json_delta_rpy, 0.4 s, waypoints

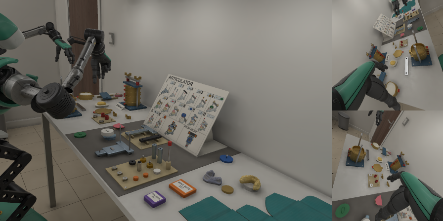R 393 -353 263, 0 0 -100, 83 57 0, 96, tips 15 -12 123, 24 104 125, 6 106 125, -10 40 66, -21 39 59. L 597 191 262, -1 -1 -100, -25 97 0, 96, tips 15 12 123, 24 -105 125, 6 -105 126, -10 -40 66, -21 -39 59. Base. Camera -415 -1275 513, 79 53 -31, 57 -82 6

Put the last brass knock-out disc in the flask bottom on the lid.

{"right": {"position": {"x": 0.2, "y": -1.2, "z": -0.6}, "rotation": {"roll": 0.1, "pitch": 0.0, "yaw": 0.0}, "thumb": {"thumb_x": 0.0, "thumb_y": 0.6, "thumb_z": -0.2}, "index": {"index_x": 0.1, "index_y": 0.7, "index_z": 0.0}, "ring": {"ring_x": 0.0, "ring_y": 0.0, "ring_z": 0.1}, "little": {"little_x": 0.0, "little_y": 0.3, "little_z": 0.1}}, "left": {"position": {"x": 0.1, "y": -1.2, "z": -0.1}, "rotation": {"roll": 0.2, "pitch": 0.0, "yaw": -0.1}, "thumb": {"thumb_x": 0.3, "thumb_y": 0.5, "thumb_z": 0.1}, "index": {"index_x": 0.0, "index_y": -0.1, "index_z": 0.4}, "middle": {"middle_x": 0.0, "middle_y": -0.2, "middle_z": 0.0}, "ring": {"ring_x": 0.0, "ring_y": 0.0, "ring_z": -0.1}, "little": {"little_x": 0.2, "little_y": 0.0, "little_z": 0.0}}, "base": {"forward": -11.8, "left": -73.2, "turn_left": -3.4}}
